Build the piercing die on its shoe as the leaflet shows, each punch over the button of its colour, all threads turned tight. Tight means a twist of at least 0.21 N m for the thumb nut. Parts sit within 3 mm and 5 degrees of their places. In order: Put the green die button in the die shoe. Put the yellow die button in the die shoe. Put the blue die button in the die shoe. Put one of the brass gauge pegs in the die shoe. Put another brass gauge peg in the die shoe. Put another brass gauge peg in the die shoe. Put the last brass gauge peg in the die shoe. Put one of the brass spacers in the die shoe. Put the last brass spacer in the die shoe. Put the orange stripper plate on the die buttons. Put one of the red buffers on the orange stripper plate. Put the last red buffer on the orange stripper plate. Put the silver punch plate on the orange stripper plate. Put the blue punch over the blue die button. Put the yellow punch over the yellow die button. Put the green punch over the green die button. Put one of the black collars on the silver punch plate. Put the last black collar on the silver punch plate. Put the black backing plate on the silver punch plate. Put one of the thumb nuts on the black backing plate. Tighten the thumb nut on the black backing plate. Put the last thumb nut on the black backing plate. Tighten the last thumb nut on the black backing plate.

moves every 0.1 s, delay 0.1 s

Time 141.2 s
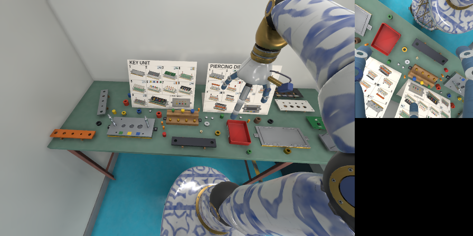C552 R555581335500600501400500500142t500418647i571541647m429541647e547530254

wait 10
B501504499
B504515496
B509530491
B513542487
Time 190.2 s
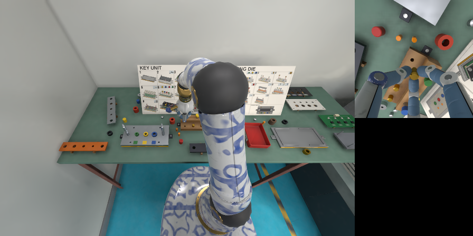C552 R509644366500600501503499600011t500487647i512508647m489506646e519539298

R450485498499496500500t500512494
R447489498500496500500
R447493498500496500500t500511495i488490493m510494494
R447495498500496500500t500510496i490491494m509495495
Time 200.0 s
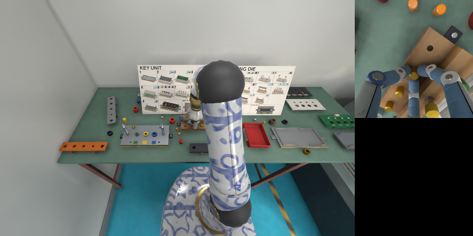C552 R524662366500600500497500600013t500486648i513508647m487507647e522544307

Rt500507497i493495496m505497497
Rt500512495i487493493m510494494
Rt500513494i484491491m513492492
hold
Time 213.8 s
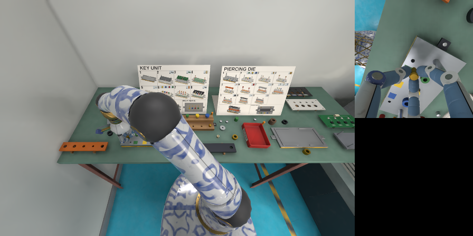C552 R436653339500600500505500600011t500486646i512507646m489506646e490551291

R500509500
hold
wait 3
R500500500
R500502499
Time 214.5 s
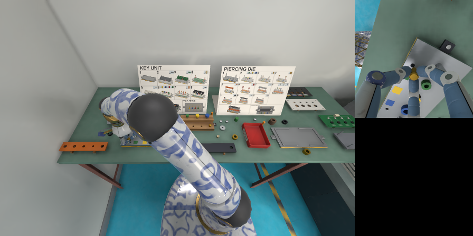C552 R436657339500600500505500600011t500486646i512507646m489506646e489552292

R500503497
R500504498
R500505499
R500506500
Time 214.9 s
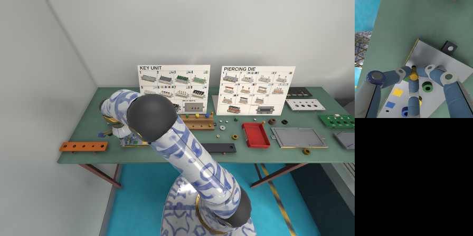C552 R436658338500600500505500600011t500486646i512507646m489506646e488552292

R500506500
R500505500
R500505500
R500505500
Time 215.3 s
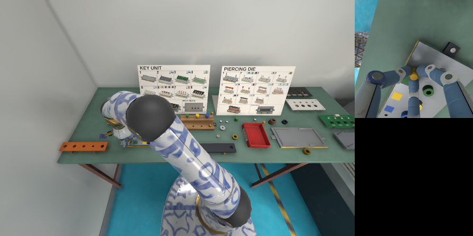C552 R436661338500600500505500600011t500486646i512507646m489506646e488553293

R501504500
hold
R500500500
hold
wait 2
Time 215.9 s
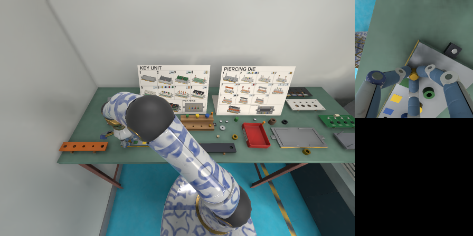C552 R436662338500600500505500600011t500486646i512507646m489506646e487554293

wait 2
Rt500509495i490491493m510494494
Rt500504498i495496497m505497498
Rt500499500i500501500m499500500
Ri501501500m499501500
Rt500499500i501501500m499501500
Rt500498500i502501500m499501500
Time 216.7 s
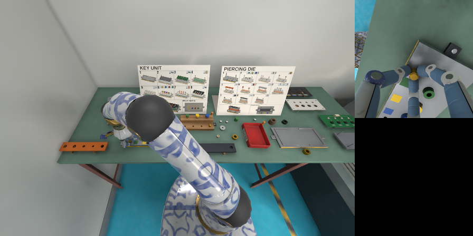C552 R436662338500600500505500600014t500485646i513508646m487507646e487554293

Rt500496500i504502500m497502500
Rt500490500i509505500m491505500
Rt500492500i509505500m490506500
Rt500496500i508504500m491506500
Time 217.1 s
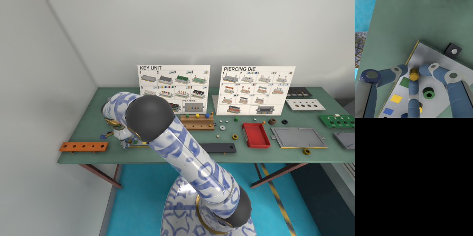C552 R436662338500600500505500600027t500478646i518511646m482510646e487554293

Ri506503500m496502500
R501494500i504502501m500500501
R501486500i502501501
R500474500i498499500m502499500
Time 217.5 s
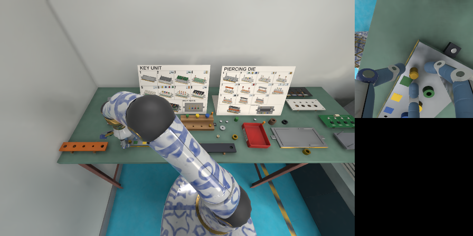C552 R436660338500600500505500600037t500476646i525514646m477513647e487554293

R499463500i500501500m501499500
R501455500t500499500i498499500
R505450501i497498500
R520460505
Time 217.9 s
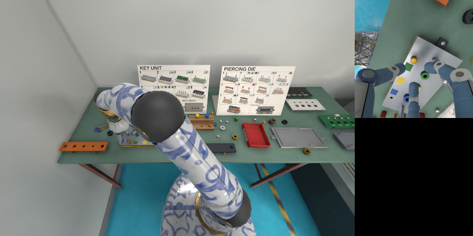C552 R436644338499600500505500600036t500475646i524514647m478512647e492549290

R539477510500499499500
R551488513
R554490513499499500500
R554492513
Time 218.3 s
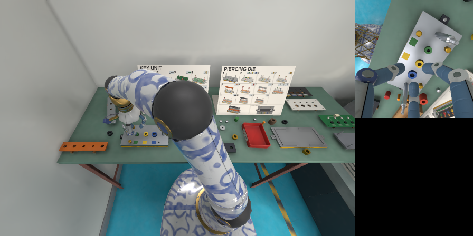C552 R452635342499600501504499600034t500475646i521512646m478512647e503541287

R554493513500499499500
R554495513500499499500
R554497513
R555500513499499499500
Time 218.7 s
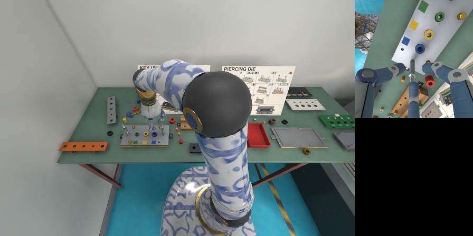C552 R475632347499600500502500600034t500475646i521512646m478512647e515536285

R554502513
R554505514500499499500
R553507514
R553508513500499500500
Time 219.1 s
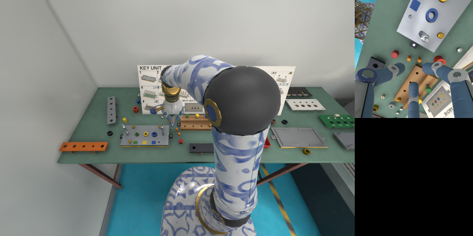C552 R498634353500600500501500600034t500475646i521512646m478512647e522534285

R553508513
R554509513
R553510513500499499500
R553510513
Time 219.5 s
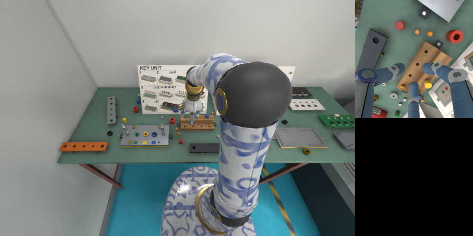C552 R520637358499600500500500600034t500475646i521512646m478512647e527534288

R554510513500499499500e505505516
R552513512
R549518512500499500500
R536526509
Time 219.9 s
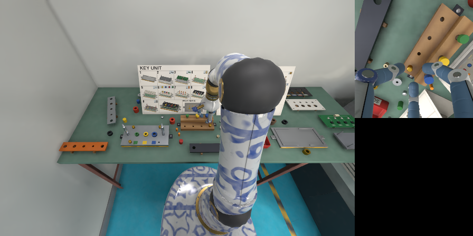C552 R542643364500600500498500600034t500475646i521512646m478512647e530536295

R520532505
R506529502
R501522500
R500513499
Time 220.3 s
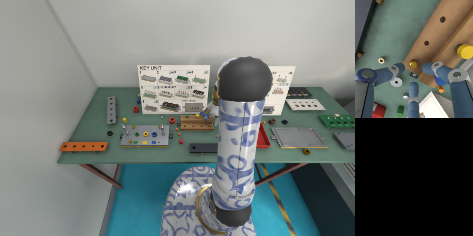C552 R550654366499600499498501600034t500475646i521512646m478512647e532541304

R500505500
hold
hold
R500504500
R500509500t500502500i498499500m503499500
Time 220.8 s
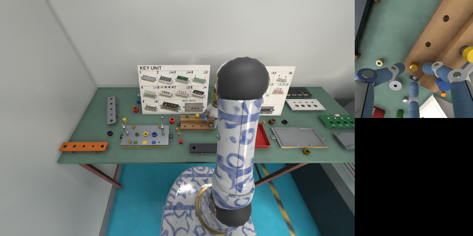C552 R550657366500600500498500600034t500475646i521512646m478512647e532542306

R500512500t500504500i496498500m504498500
R499511500t500504500i497498500
R499509500t500503499i496498498m505497498
R500506500t500501500i499500500m501499500
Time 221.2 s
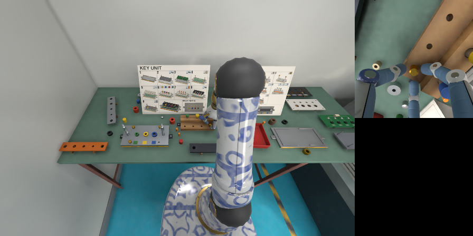C552 R550661366500600500498500600027t500478646i518511646m481511647e532543308

R500503500t500502499i497498499m504498498
Rt500506498i493496497m507496497
R500500500t500500501i501500501m499501501
Rt500499502i501501502m499501502
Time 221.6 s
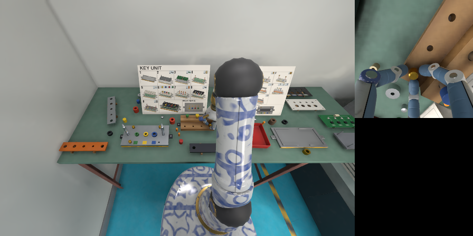C552 R550663366500600500498500600018t500481645i515509645m486508645e532544310

Rt500502501i500500502m501500502
Rt500505500i497498500m503498500
Rt500505500i496497500m504497500
Rt500505500i496498500m504497500
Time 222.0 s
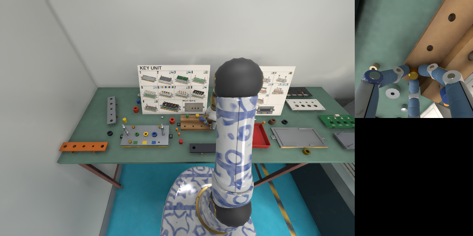C552 R550663366500600500498500600016t500484646i514508646m487508647e532544310

Rt500499500i501500500m502499500
Rt500504498i495497497m505497497
Rt500508496i490494494m510494494
Rt500510495i488493493m511494493
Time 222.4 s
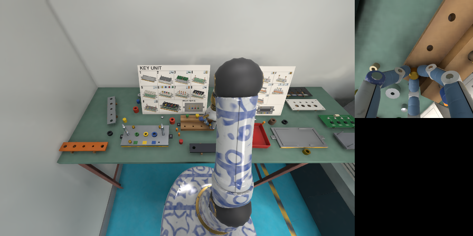C552 R550663366500600500498500600012t500485647i513507646m489506646e532544309

Rt500508496i491495495m508495495
hold
Rt500507497
hold
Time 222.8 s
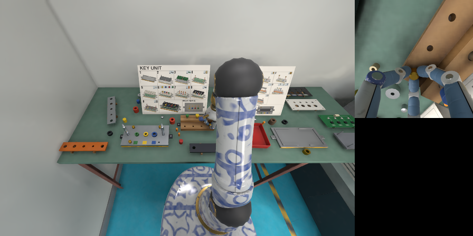C552 R550663366500600500498500600011t500486646i512507646m489506646e532544310

R500499500
R500495500t500508496i491494495m509495495
R500490500i490494495
R500480500
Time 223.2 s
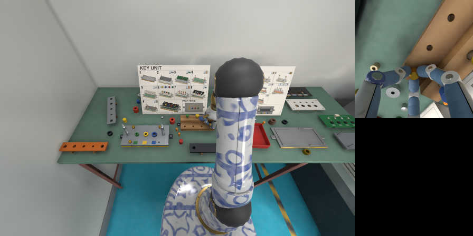C552 R550661366500600500498500600011t500486646i512507646m489506646e532544309

R499471500i490493494
R493461497500501500500m510494494
R484457494500502500500t500509496i489493494m511494494
R469465488500503500500t500510495i488492493m512493493
